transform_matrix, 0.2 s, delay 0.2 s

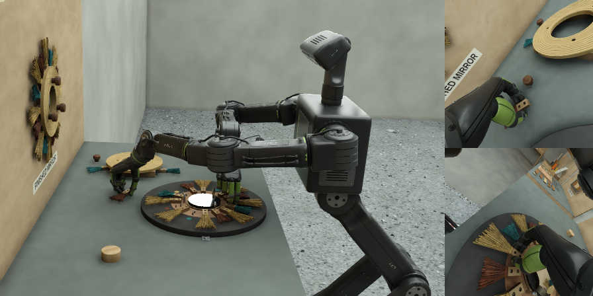R 304 3 876, 0 0 -100, 0 100 0, 11, tips 16 33 124, 24 60 125, 6 59 125, -10 43 56, -22 42 51. L 650 -86 855, 0 0 -100, -90 45 0, 21, tips 15 -29 124, 23 -65 125, 7 -65 125, -10 -41 66, -21 -39 59. Base. Camera 464 1634 1580, -7 -95 -31, -100 5 6
right matrix: -1.000 0.002 -0.002 0.304 0.002 1.000 0.002 0.003 0.002 0.002 -1.000 0.876; gripper: 0.011; thumb: 0.016 0.033 0.124; index: 0.024 0.060 0.125; middle: 0.006 0.059 0.125; ring: -0.010 0.043 0.056; little: -0.022 0.042 0.051
left matrix: -0.445 -0.895 0.005 0.650 -0.895 0.445 -0.001 -0.086 -0.001 -0.005 -1.000 0.855; gripper: 0.021; thumb: 0.015 -0.029 0.124; index: 0.023 -0.065 0.125; middle: 0.007 -0.065 0.125; ring: -0.010 -0.041 0.066; little: -0.021 -0.039 0.059
base: 0.000 0.000 0.000

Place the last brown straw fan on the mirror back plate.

right matrix: -1.000 0.002 -0.003 0.304 0.002 1.000 0.001 0.003 0.003 0.001 -1.000 0.876; gripper: 0.017; thumb: 0.015 0.030 0.124; index: 0.024 0.063 0.125; middle: 0.006 0.062 0.125; ring: -0.010 0.042 0.056
left matrix: -0.445 -0.895 0.006 0.650 -0.895 0.445 -0.001 -0.086 -0.001 -0.006 -1.000 0.855; gripper: 0.000; thumb: 0.015 -0.036 0.124; index: 0.023 -0.059 0.126; middle: 0.007 -0.058 0.126
